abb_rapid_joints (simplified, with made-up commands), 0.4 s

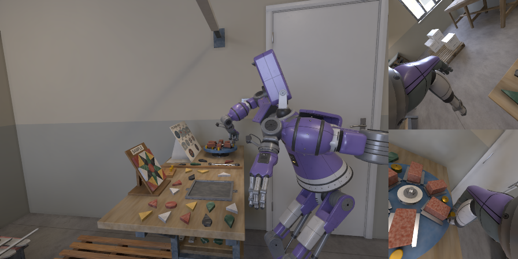R joints 63 123 -62 118 82 -89 145, 181 -583 101, 0 0 -100, -76 -65 0, 3, tips 15 34 124, 16 59 126, 6 45 63, -10 43 55. L joints 133 91 -94 129 59 -95 83, 415 423 158, 0 0 -100, -64 -77 0, 96, tips 15 12 123, 21 -106 124, 4 -106 125, -13 -107 122. Torso joints 396. Base. Camera 699 1071 480, -13 -98 -15, -99 14 -5
T_ROB_R: MoveAbsJ [63.5,122.8,-61.7,118.0,82.1,-88.5,145.0], v10, fine, tool0;
T_ROB_R: g_MoveTo 2.9;
T_ROB_R: Set_thumb [14.8,33.8,124.3];
T_ROB_R: Set_index [15.6,58.8,125.8];
T_ROB_R: Set_middle [6.3,44.8,63.1];
T_ROB_R: Set_ring [-9.9,43.4,55.4];
T_ROB_L: MoveAbsJ [132.5,91.2,-93.6,128.8,59.1,-95.1,83.5], v10, fine, tool0;
T_ROB_L: g_MoveTo 96.0;
T_ROB_L: Set_thumb [15.1,12.0,123.1];
T_ROB_L: Set_index [21.1,-105.7,124.2];
T_ROB_L: Set_middle [4.0,-106.3,125.3];
T_ROB_L: Set_ring [-12.5,-106.9,121.6];
Set_torso [395.5];
Set_base [0.0,0.0,0.0];

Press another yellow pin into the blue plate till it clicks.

T_ROB_R: MoveAbsJ [63.0,121.8,-62.7,117.8,81.2,-87.5,145.8], v30, fine, tool0;
T_ROB_R: g_MoveTo 0.0;
T_ROB_R: Set_thumb [18.2,51.0,118.3];
T_ROB_R: Set_index [19.0,40.2,118.9];
T_ROB_R: Set_middle [6.3,44.8,63.0];
T_ROB_R: Set_ring [-9.9,43.5,55.4];
Set_base [0.0,0.2,0.0];
